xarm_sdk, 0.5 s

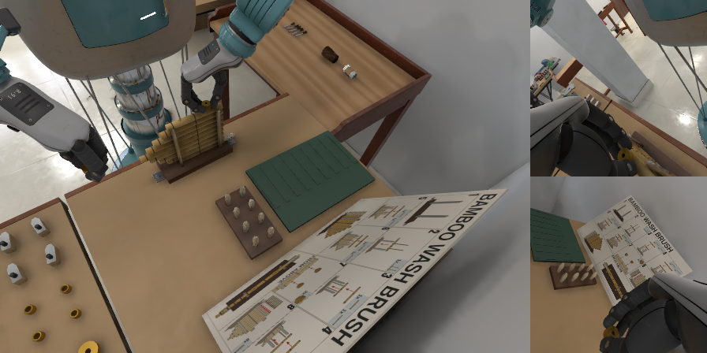R 476 -195 220, 0 0 -100, 87 49 0, 10, tips 15 32 124, 25 57 126, 6 58 125. L 396 42 159, 0 1 -100, 28 96 1, 10, tips 15 -33 124, 24 -59 125, 6 -57 125. Base. Camera 802 -163 586, -39 39 -84, 60 80 9
right.set_servo_cartesian([475.7, -194.5, 220.2, -179.9, 0.0, 119.5])
right.set_gripper_position(85)
right.move_thumb(15.5, 32.4, 123.9)
right.move_index(24.8, 56.6, 126.0)
right.move_middle(6.2, 57.6, 125.2)
left.set_servo_cartesian([395.9, 41.6, 158.5, 179.4, 0.1, 163.6])
left.set_gripper_position(88)
left.move_thumb(15.4, -33.3, 124.2)
left.move_index(23.7, -59.2, 125.2)
left.move_middle(6.0, -57.2, 125.2)
base.move(0.0, 0.0, 0.0)

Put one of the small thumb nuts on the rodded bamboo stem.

right.set_servo_cartesian([475.7, -194.6, 220.0, -179.9, 0.0, 119.5])
right.set_gripper_position(0)
right.move_thumb(16.2, 42.2, 121.0)
right.move_index(23.5, 51.4, 124.4)
right.move_middle(6.0, 53.0, 123.2)
left.set_servo_cartesian([395.6, 40.6, 158.0, 179.6, -0.1, 101.4])
left.set_gripper_position(0)
left.move_thumb(15.9, -42.8, 121.4)
left.move_index(22.8, -54.5, 124.0)
left.move_middle(6.0, -51.6, 123.5)
base.move(-0.1, 0.0, 0.0)
